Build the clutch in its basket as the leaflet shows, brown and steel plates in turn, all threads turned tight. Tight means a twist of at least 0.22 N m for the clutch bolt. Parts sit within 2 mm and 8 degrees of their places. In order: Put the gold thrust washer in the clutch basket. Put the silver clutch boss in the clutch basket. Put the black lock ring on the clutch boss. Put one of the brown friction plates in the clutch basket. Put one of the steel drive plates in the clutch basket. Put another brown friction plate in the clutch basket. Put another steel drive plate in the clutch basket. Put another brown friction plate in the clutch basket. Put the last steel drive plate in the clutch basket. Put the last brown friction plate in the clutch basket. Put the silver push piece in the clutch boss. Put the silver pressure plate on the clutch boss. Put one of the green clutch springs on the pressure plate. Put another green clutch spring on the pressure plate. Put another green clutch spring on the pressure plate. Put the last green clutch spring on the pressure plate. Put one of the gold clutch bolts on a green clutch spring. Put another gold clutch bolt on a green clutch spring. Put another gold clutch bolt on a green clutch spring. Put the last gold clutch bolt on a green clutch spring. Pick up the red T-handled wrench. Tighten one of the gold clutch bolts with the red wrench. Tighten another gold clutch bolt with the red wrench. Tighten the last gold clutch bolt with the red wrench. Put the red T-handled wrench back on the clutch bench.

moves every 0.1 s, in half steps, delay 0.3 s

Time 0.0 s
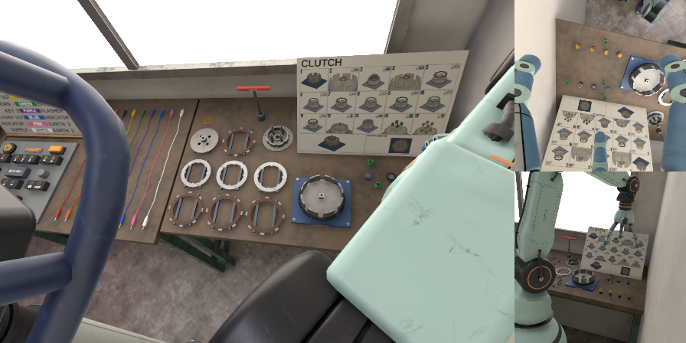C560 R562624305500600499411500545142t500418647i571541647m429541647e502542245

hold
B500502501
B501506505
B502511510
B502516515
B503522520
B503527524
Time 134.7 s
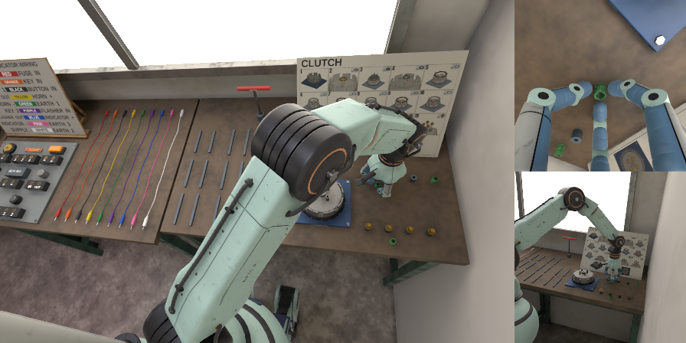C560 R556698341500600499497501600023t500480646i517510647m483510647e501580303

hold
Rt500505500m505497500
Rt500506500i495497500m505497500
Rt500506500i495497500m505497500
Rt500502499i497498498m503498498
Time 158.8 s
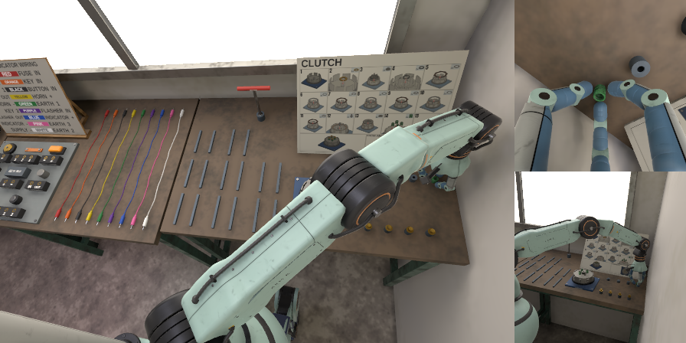C560 R595699342506600498484503599021t500481647i516510647m484510647e520609301

Rt500502499i496498498m504497498
Rt500505497i492496495m508495495
hold
Ri493496496
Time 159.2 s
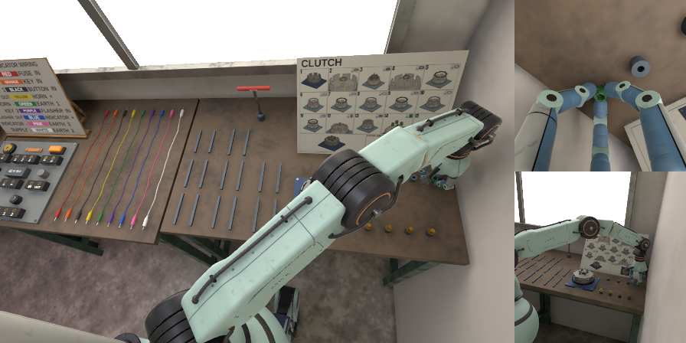C560 R595698342506600498484503599012t500486647i513507648m488507648e520609301

Rt500505497m507497496
hold
hold
hold
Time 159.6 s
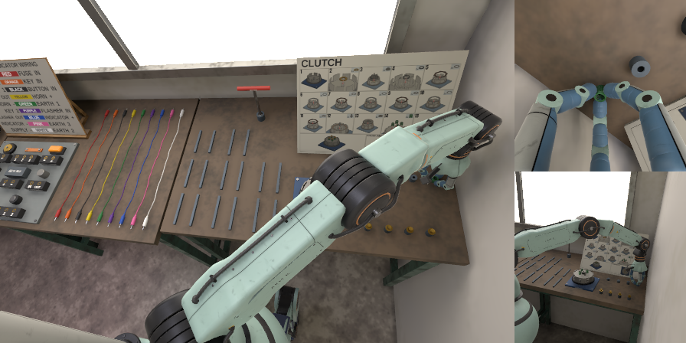C560 R595699342506600498484503599011t500486647i512507647m489506647e520609301

hold
R495490498
R484472495
R462458493
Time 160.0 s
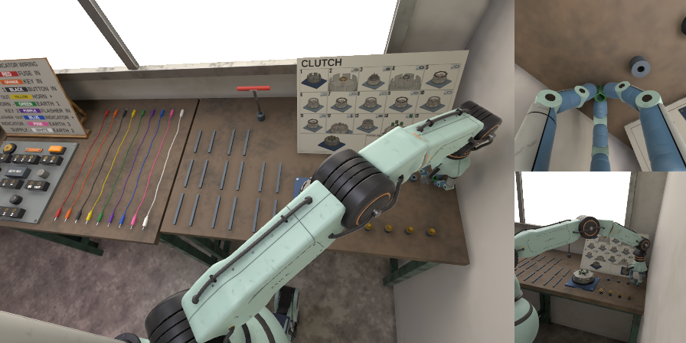C560 R595699342506600498484503599011t500486646i512507647m489507647e520609301

R437452489500502500500
R416454484499504503500
R406458483499506503500
R405464484499506503500
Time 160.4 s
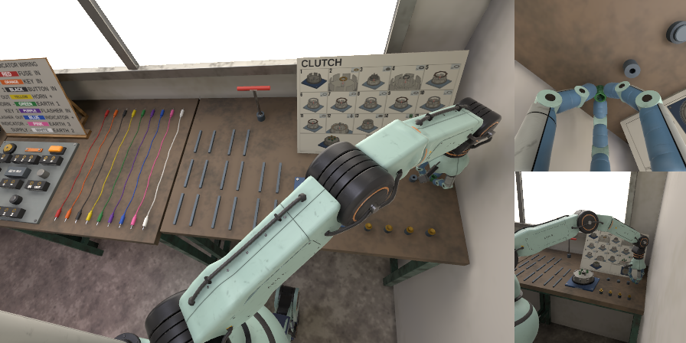C560 R591693342507600498484503599011t500486646i512507647m489507647e517600300

R404468482499506503500
R401472481499506503500
R401474481499506503500
R401476481499506503500
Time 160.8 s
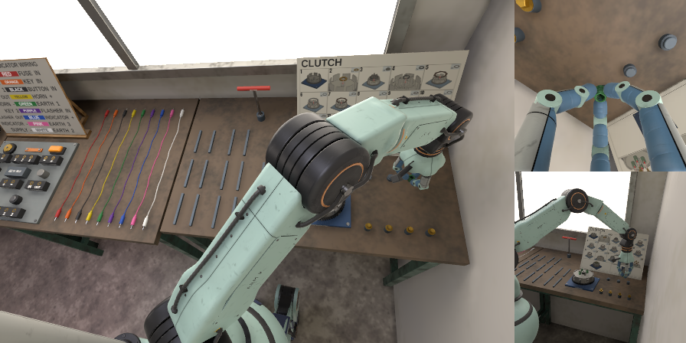C560 R575685339506600498487502599011t500486646i512507647m489507647e504579298

R401480481499506503500
R402482483500506504500
R401484481500506504500
R404488482499506503500
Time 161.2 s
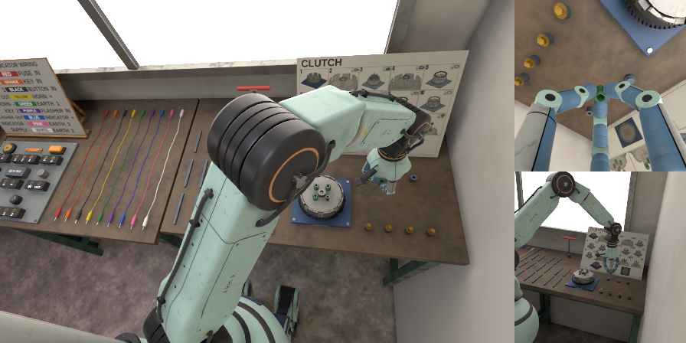C560 R551679334506600498492502600011t500486646i512507647m489507647e490564294

R407494485499504503500
R425500489499502503500
R450508491
R472508495
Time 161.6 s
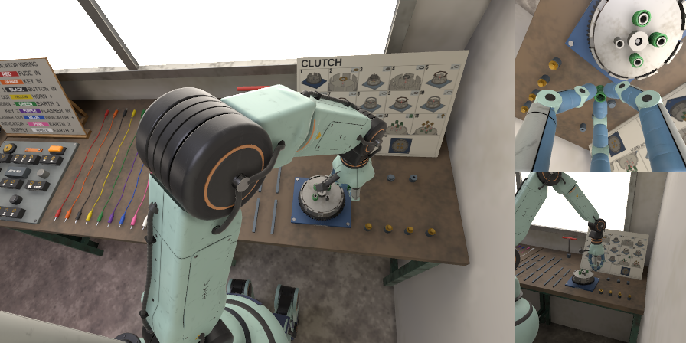C560 R529675330505600499497502600011t500486646i512507647m489507647e477554289

hold
hold
R500502500
hold
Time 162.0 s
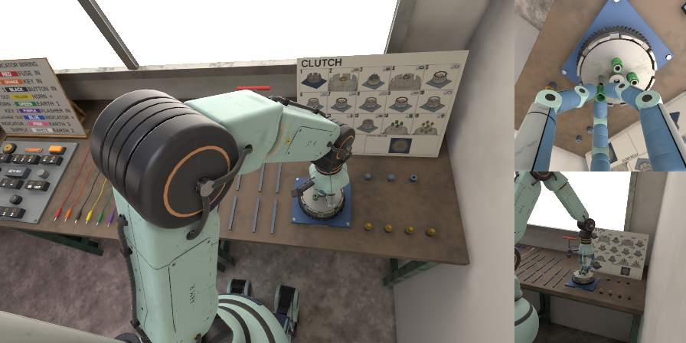C560 R518676328504600498498502600011t500486646i512506647m489507647e471551287

R500502500
R502504499
R502510499
R500516500502500499500
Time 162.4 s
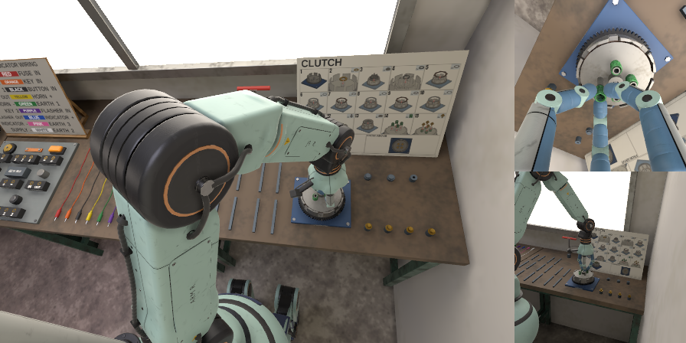C560 R517676328504600498498502600011t500486646i512507647m489507647e471551287

R501520502
R500518500
R500512500
hold
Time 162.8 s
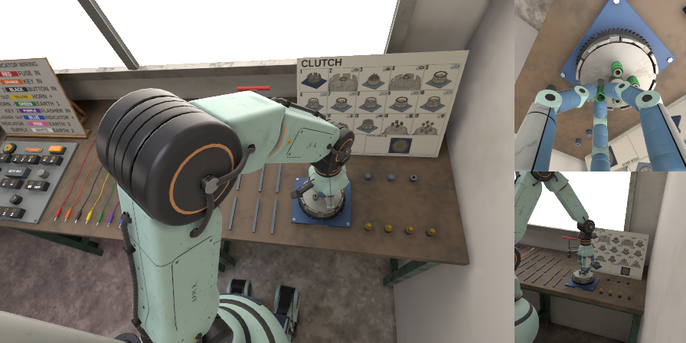C560 R517678328504600499498501600011t500486646i512507647m489507647e472552288

hold
Rt500503498i495497497m505497497
Rt500501499i498499499m502499499
Rt500499500i501501500m499501500
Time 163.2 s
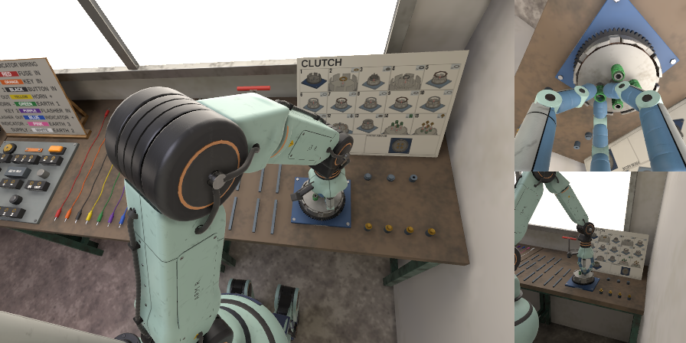C560 R517681328504600499498501600011t500486646i512506646m489507647e473553289

R500502500t500497500i503502500m497502500
Rt500497500
Ri503502501
Ri503502501m499501500
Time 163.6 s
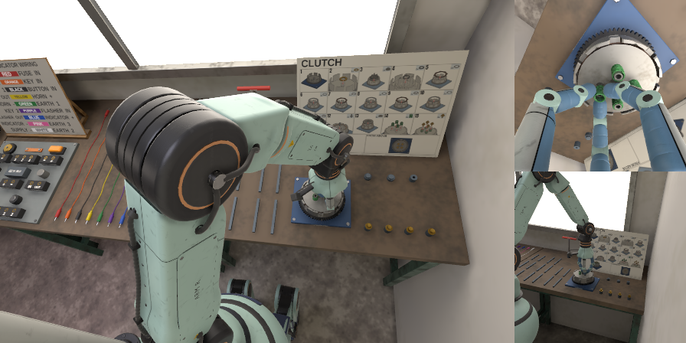C560 R517681328504600499498501600012t500485646i512507646m488507647e473553289

Ri504502501
hold
Ri504502502
hold
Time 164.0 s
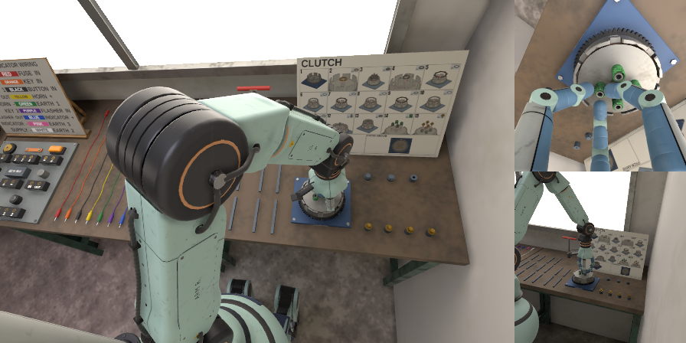C560 R517681328504600499498501600017t500482646i513507645m485508647e473553289

hold
R500482500i502501501
R505464497
R528468480500504500500i499500500
R554488461499508503500
R574510452499514503500
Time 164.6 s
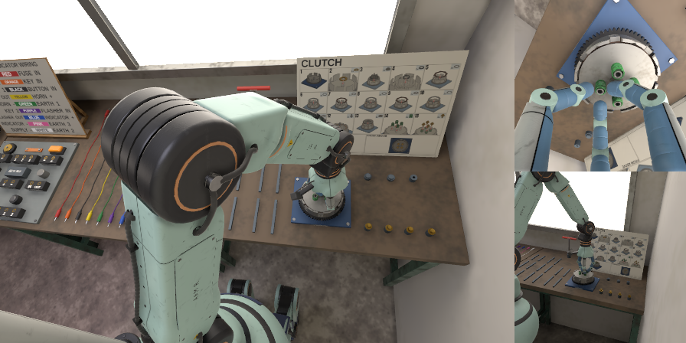C560 R517678328504600499498501600020t500482646i516509647m485509647e472552288

R581528449499516503500
R577542449500516504500
R568548454502514504500
R550544466500510500500
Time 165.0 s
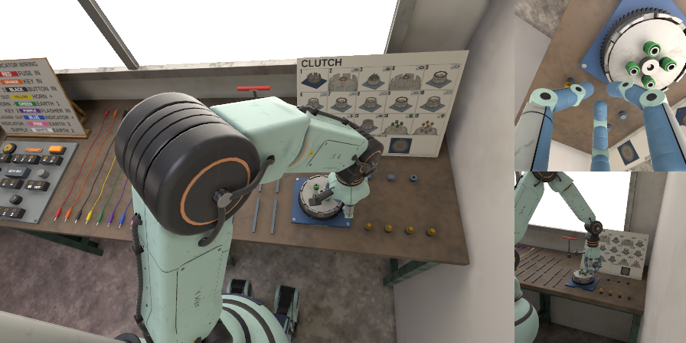C560 R530677320502600499505501600019t500482646i515509647m485509647e476552285

R530536479
R513520491
hold
hold
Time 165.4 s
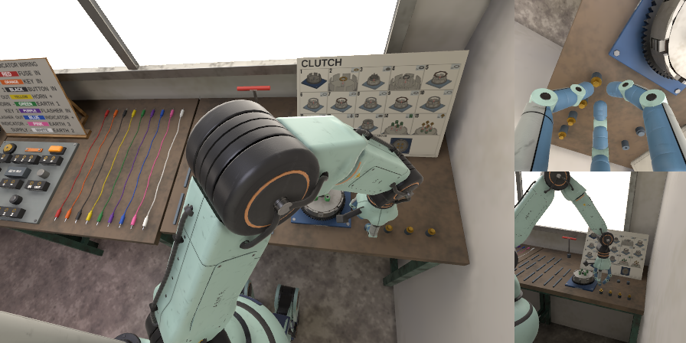C560 R542687311499600499514501599019t500482646i515509647m485509647e489559286

hold
hold
R500502500500514500500
R500506500500530500500
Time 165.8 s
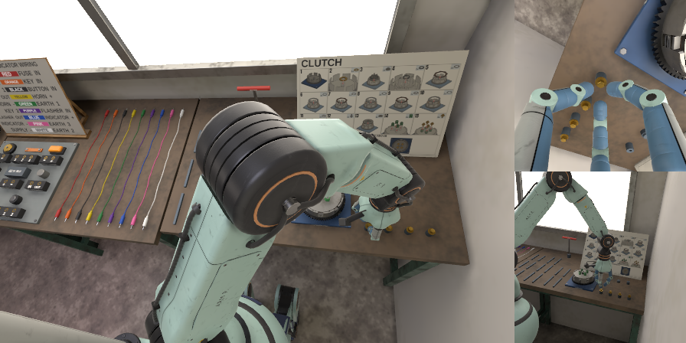C560 R543688310500600499514501599019t500482646i515509647m485509647e491560287

R500508500502542499500
R499510503502546499500
R501514502500544500500
R500520500500536500500
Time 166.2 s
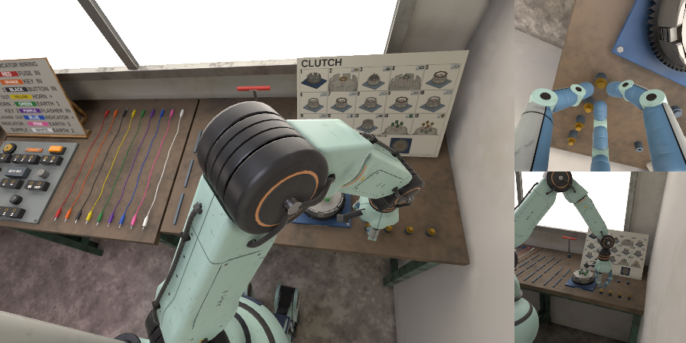C560 R543689310500600499528501596019t500482646i515509647m485509647e491561287

R500526500500520500500
R500528500500508500500
R500518500
hold
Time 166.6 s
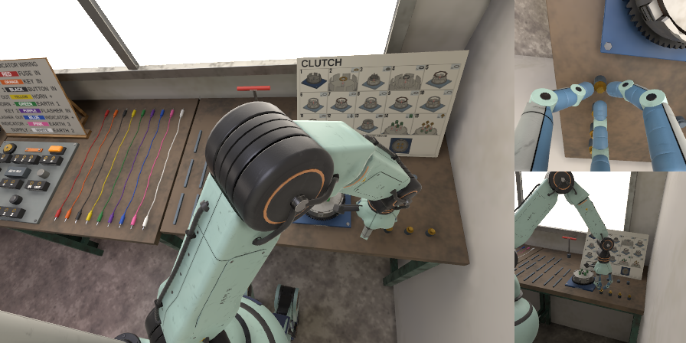C560 R543693310500600499555501583019t500482646i515509647m485509647e493562288

R500500500
hold
Rt500504501i496497500m504497500
hold
Rt500504500i495497500m505497500
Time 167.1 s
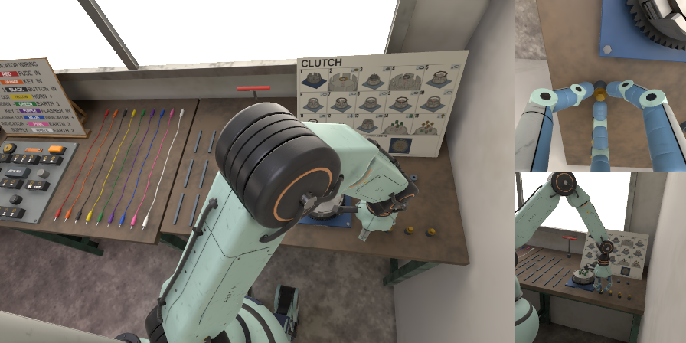C560 R543696310500600499556501583019t500482646i515509647m485509647e495564289

Ri499499499m501500499
Rt500504498i495497497m505497497
Rt500506497i492496495m507496495
hold
Ri494497497
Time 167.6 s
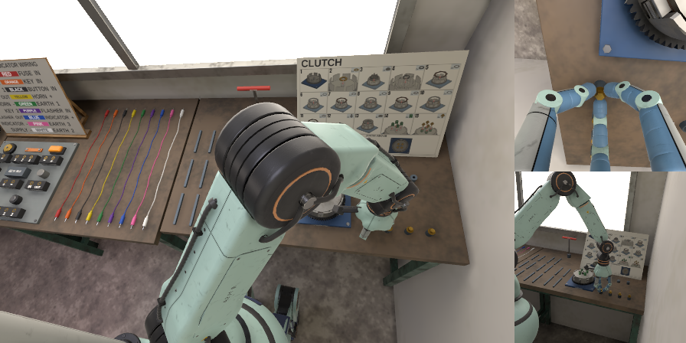C560 R543696310500600499556501583012t500486647i512507647m488507646e494564289

Rt500504498i494497497m506496497
Rt500505498i493496497m508496497
Ri492496496m508495496
hold
R500500500
R499486498
R499466498
R498446501
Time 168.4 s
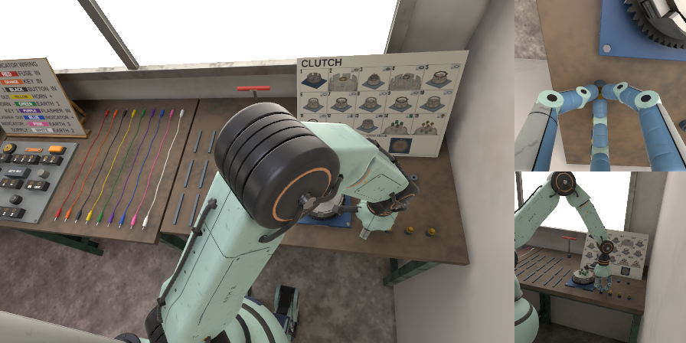C560 R543696310500600499556500583006t500489646i510505645m490505646e494564289

R493436508
R472438529500502500500
R449442553500504500500
R433452569501506502500
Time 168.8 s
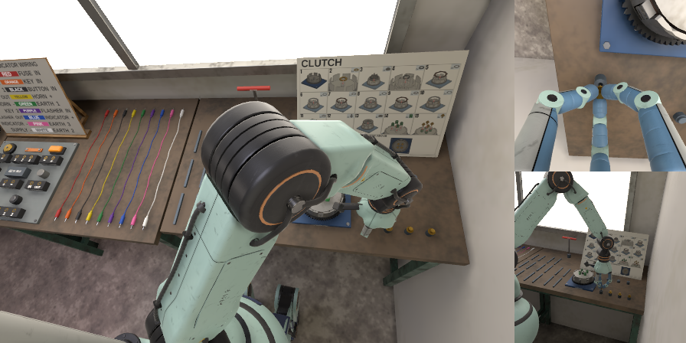C560 R543689310500600499556500583006t500489646i510505645m490505645e491560287

R429464573501508502500
R430476572500508500500
R434486566501506502500
R450500550501504502500
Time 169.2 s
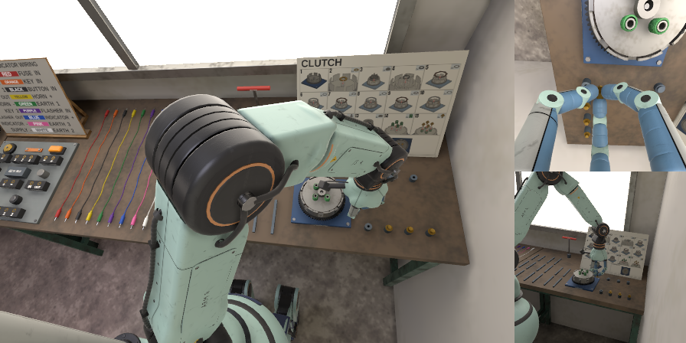C560 R534677320500600500559500581006t500489646i510505645m490505645e480554286

R470512532
R487510514
R497504504
hold
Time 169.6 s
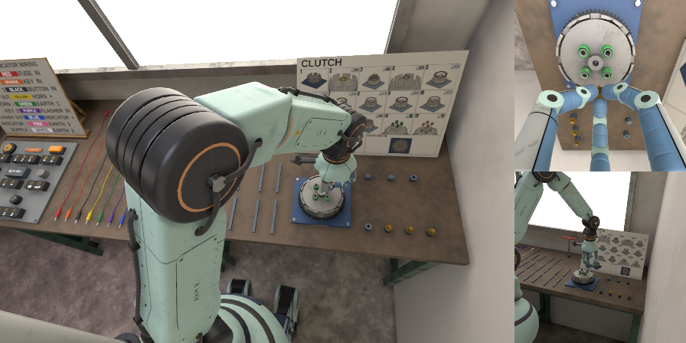C560 R520673334501600499562500578006t500489646i510505645m490505645e473553289

R500500500
hold
R500502500
R502506499
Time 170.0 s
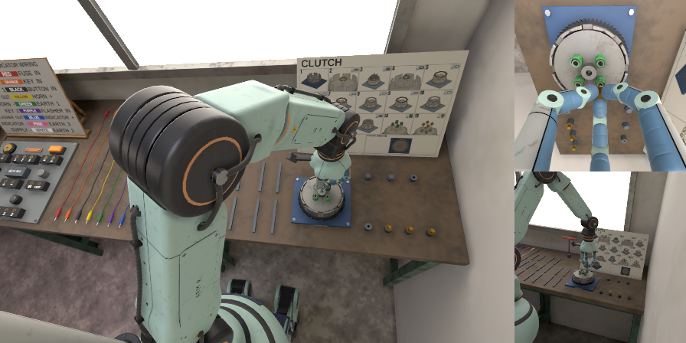C560 R518675336500600499563500578006t500489646i510505645m490505645e473554290

R502512499
R500516500
R500516500
R500512500
R500506500
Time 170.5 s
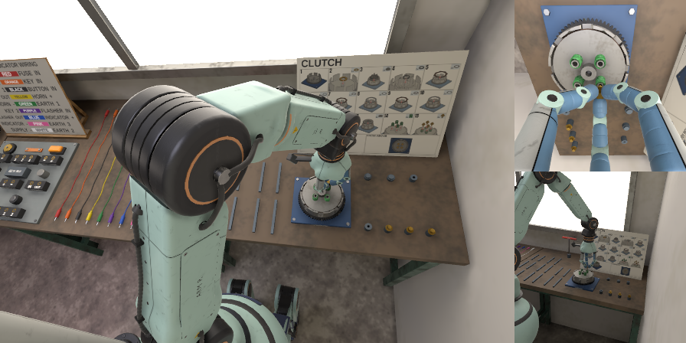C560 R519676336500600500563500578006t500489646i510505645m490505645e474554290

R500502500
hold
hold
Rt500503498i497498498m504498498
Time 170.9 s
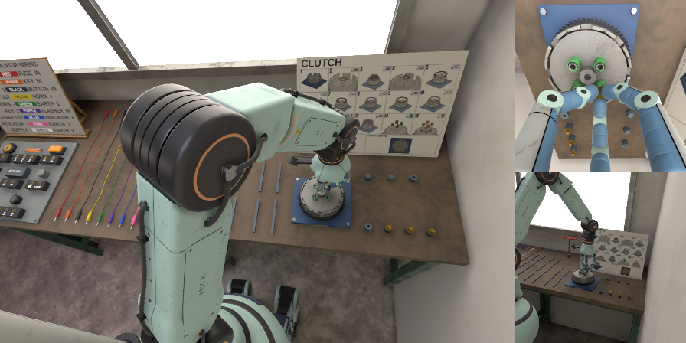C560 R519679336500600499563500578006t500489646i509505645m490505645e474555292

Rt500499500i499500500m501500500
Rt500498500i502501500m498501500
Rt500497500i502501500
Rt500498500m498501500
Rt500499500
hold
Rt500499500i502501500m499501500
Rt500499501i502501501m499501501
Rt500498501i502502501m498501501
hold
R500492500t500498500i502501500m498501500
R500478500i502501500
R508466493500502500500m499501500
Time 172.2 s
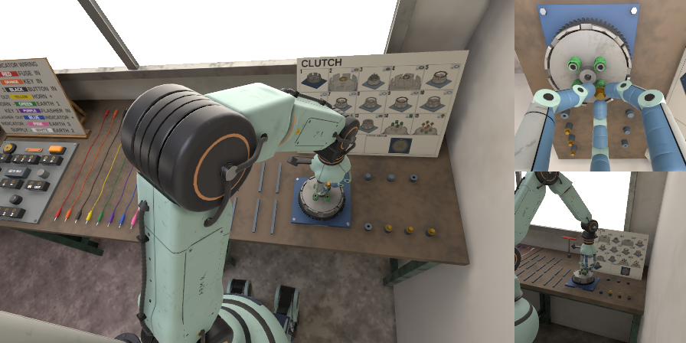C560 R519679336500600500563500578015t500484646i513508646m487507646e474555292

R523464483500506500500
R541476471500518500500
R553498459498536501500
R560514456498548501500
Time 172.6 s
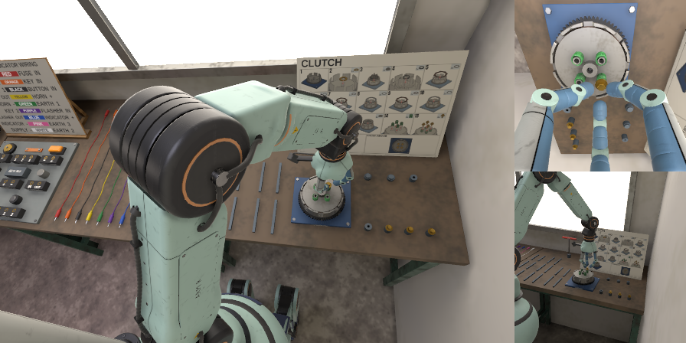C560 R520673335500600500563500577019t500483646i515509646m485508646e473553289

R561520457500554500500
R559522458499556498500
R558524457499556498500
R557526458499556498500
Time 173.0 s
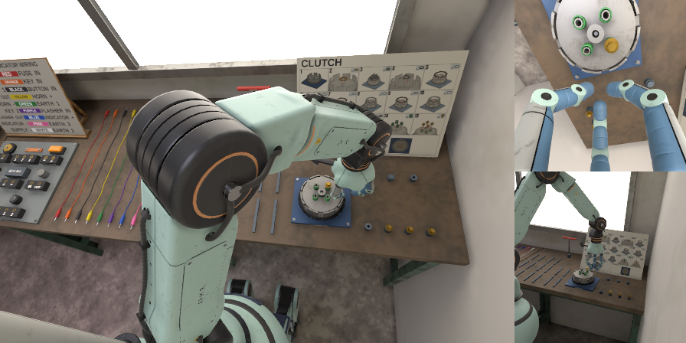C560 R531673326499600499582501557019t500483646i515509646m485508646e477554287

R558528459502554499500
R556532460502552499500
R554536461499548498500
R545536466499536498500
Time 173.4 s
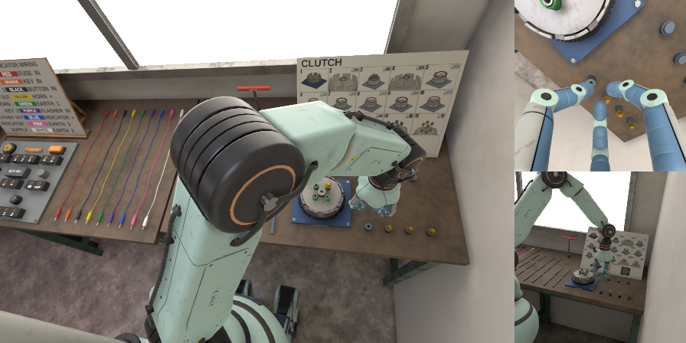C560 R544679317499600499598501518019t500483646i515509646m485508646e486557287

R532532475499520498500
R517522486
R506510494500502500500
hold
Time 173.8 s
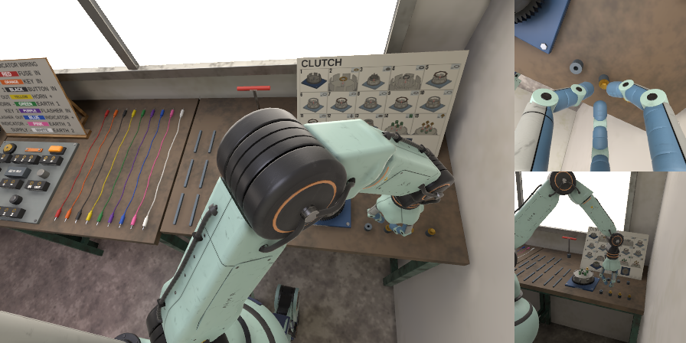C560 R555686309499600500599500486019t500483646i515509646m485508646e495563286

R500500500
hold
R499510503
R499524503
R500534500
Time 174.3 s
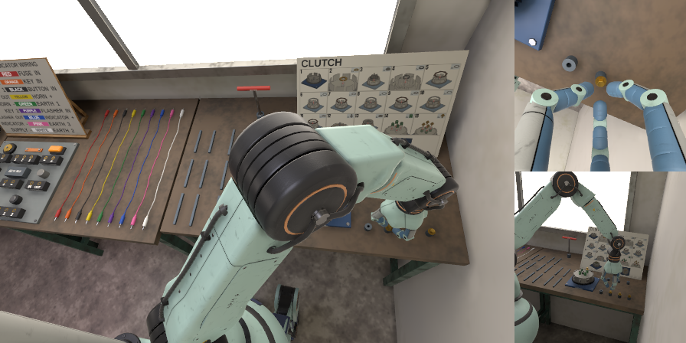C560 R556688308499600500599500484019t500483646i515509646m485508646e498565286

R500534500
R500524500
R500512500
hold
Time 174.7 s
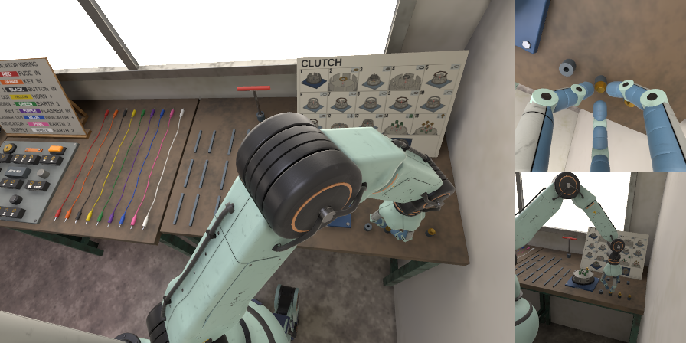C560 R556692308499600499599501484019t500483646i515509646m485508646e500567287

hold
Rt500504500i496498500m504498500
hold
Rt500504500m504498500
Rt500505500i496498500m504498500
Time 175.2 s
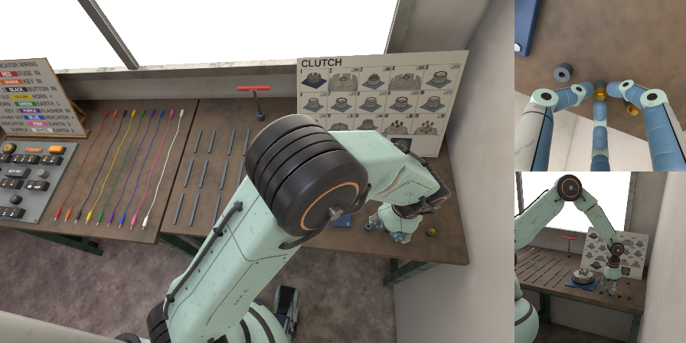C560 R556696308499600500599500484019t500483646i515509646m485508646e501569288

Rt500501499i498499499m503499499
Rt500504497i494496496m507496496
Rt500504497i493496496
Rt500505498m506496496
Ri494496497m507496496
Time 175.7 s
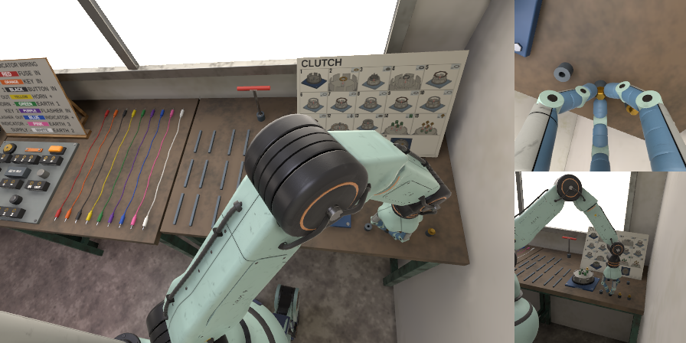C560 R556696308500600500599500484011t500487647i512507647m489507647e501568288

R498502501t500505498i493496497m508495496
Rt500505498i492496496m509495495
hold
R498500501
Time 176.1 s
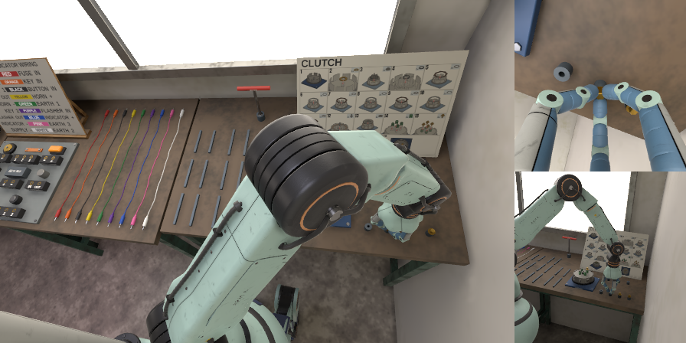C560 R556696308500600500599500484007t500489645i510506645m490506646e501568288

R498486501
R498468501
R500450500
R493442499
R463444504
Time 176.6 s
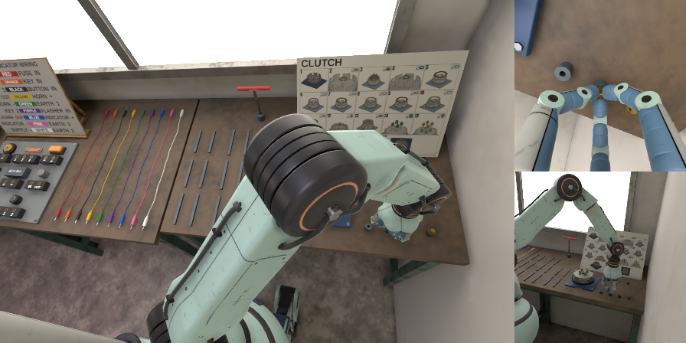C560 R556695308500600500599500484005t500490645i509506645m491505646e501568288

R430452509
R408460519
R404470530
R406476540
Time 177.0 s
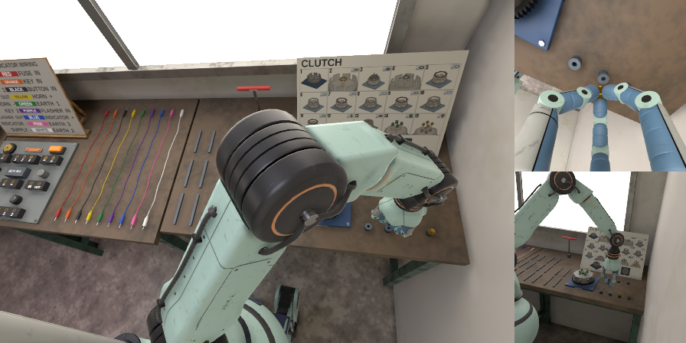C560 R553683309500600500599500484005t500490645i509506645m491505646e494561285

R409480550
R415482561
R423486567
R433492573
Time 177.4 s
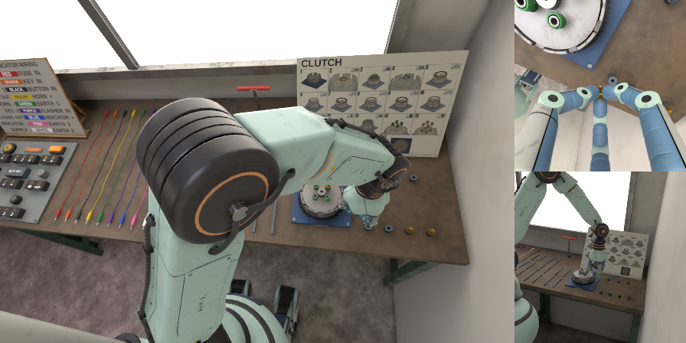C560 R535677313500600500599500484005t500490645i509506645m491505646e479552283

R447498570501498502500
R465508553
R480512534
R491508516
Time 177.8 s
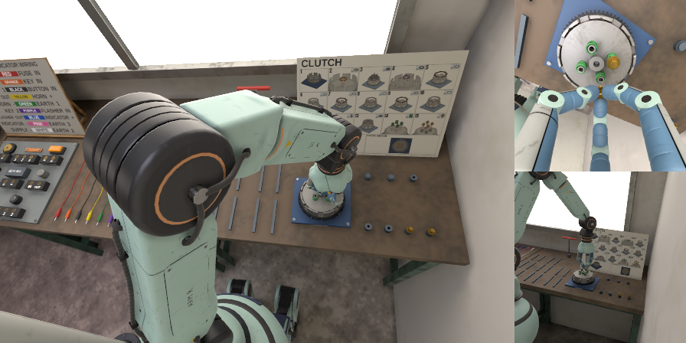C560 R516673329500600499599499485005t500490645i509506645m491505646e470550285

hold
hold
hold
R500504500501500502500
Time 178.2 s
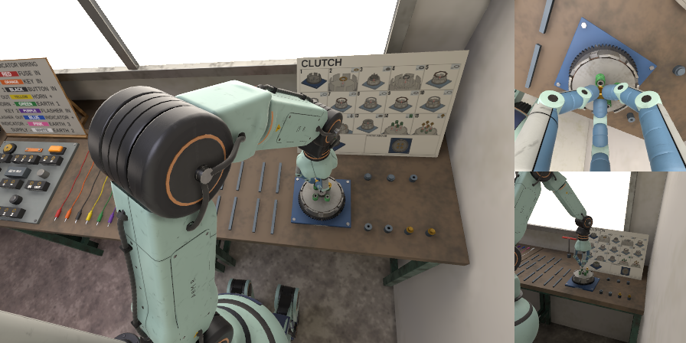C560 R511675337500600499599500485005t500490645i509506645m491505646e469552289

R500508500
R502512499
R502514499
R500514500
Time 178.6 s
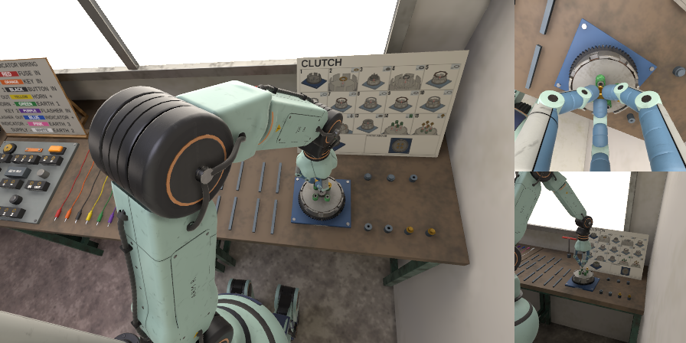C560 R511675337499600500599501485005t500490645i509506645m491505646e470552289

R500514500
R500508500
hold
Rt500506497i493495496m507496496
